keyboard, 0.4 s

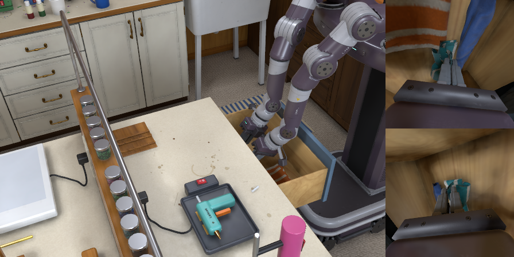R 142 1157 1268, -50 86 -9, 80 50 33, 10. L 173 1166 1183, -56 82 13, -81 -50 -32, 6. Base. Camera 1780, -3 64 77, 100 4 0

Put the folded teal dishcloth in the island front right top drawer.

R> d9 f7 w3 i1 l4 x2 L> d10 f7 w4 i1 l4 x4
